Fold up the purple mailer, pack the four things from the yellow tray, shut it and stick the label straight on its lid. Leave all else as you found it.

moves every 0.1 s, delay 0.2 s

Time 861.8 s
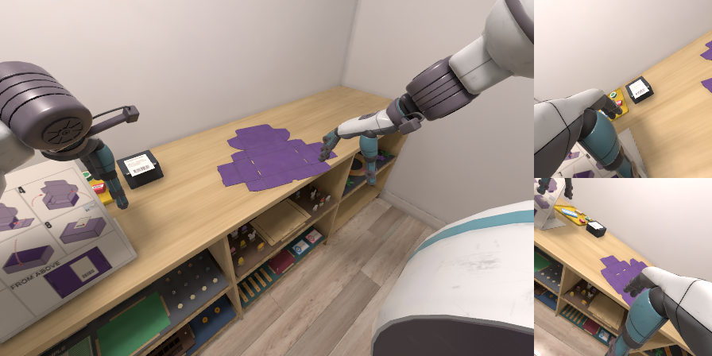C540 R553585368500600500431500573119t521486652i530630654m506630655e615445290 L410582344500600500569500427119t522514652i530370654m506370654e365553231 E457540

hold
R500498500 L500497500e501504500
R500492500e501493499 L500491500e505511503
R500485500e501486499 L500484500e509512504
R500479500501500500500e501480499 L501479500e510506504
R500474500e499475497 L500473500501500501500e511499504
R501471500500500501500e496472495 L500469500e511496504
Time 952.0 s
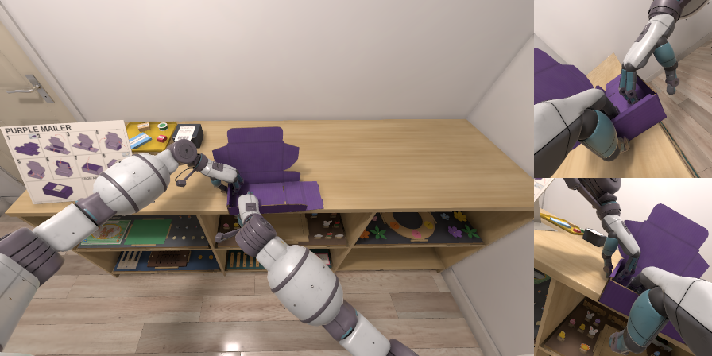C548 R479675360488596527496473596072t522512653i530604654m506605654e573656248 L463671387511599509401511494004t520455652i530432653m506431653e373609291 E500548

hold
L501498502
hold
hold
R500510501 L501500502
R500499500 L501502502
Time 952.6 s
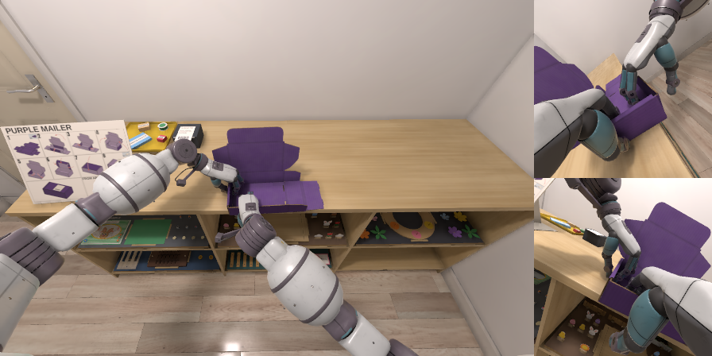C548 R479675360488596527496472596072t522512653i530604654m506605654e573656248 L463670387511599509401511494004t520455652i530432653m506431653e373608291 E500548

R500483501 L501502501
R498467500e496497517 Lt506470487
R492458498498500503500m500498498e496495522
R484463496499500504500m500497497e499493527
R474474497500500506500e497493525
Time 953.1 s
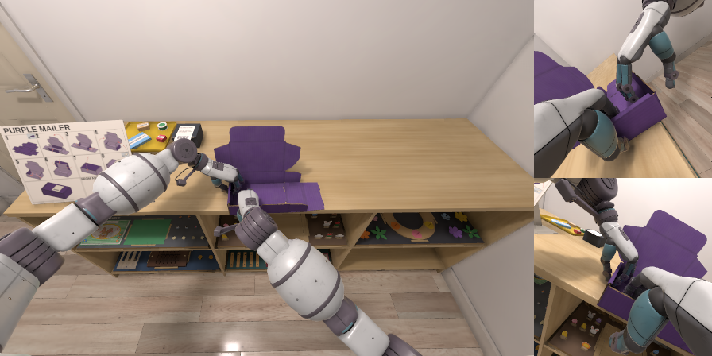C548 R479667359488597522496477597073t522512653i530604654m506608658e572656250 L464670386511599509401512494004t520455652i530432653m506431653e373608290 E500548

R468486497501501507500m500499498e496493522
R471495497501501507500e493497513
R480498498501500505500e492500504
R490500498
R497499499
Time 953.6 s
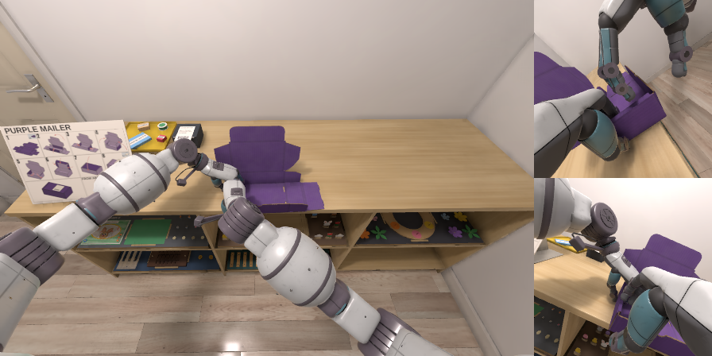C548 R466654358478595524500475597072t522512653i530604654m506604654e570653262 L464670387511599509401511494003t521455652i530432653m506431653e373608290 E500548

R500501500500500501500
hold
hold
hold
hold
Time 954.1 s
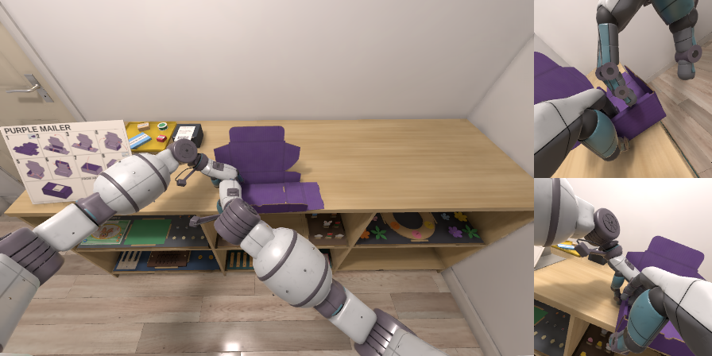C548 R463654358475594524500475597072t522512653i530604654m506604654e568653262 L464670387511599509401511494003t521455652i530432653m506431653e373608290 E500548

R500501499 L500500499
R500500498 L500499498
R499500497 L500499497
hold
hold
hold
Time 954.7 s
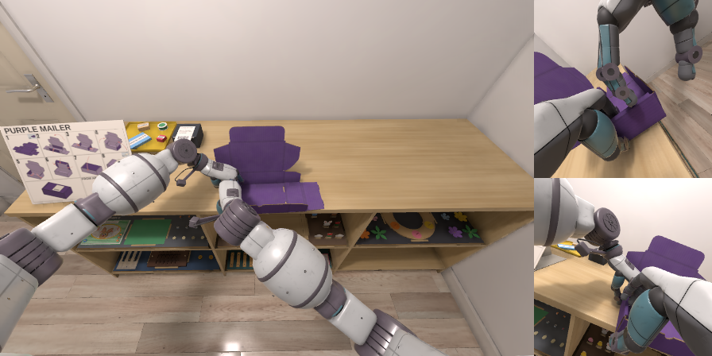C548 R463654357475594524500475597072t522512653i530604654m506604654e568653261 L463670386511599509401511494003t521455652i530431653m506431653e372608290 E500548

R500507505501500500500
R499512508
R498510506
R499504502
hold
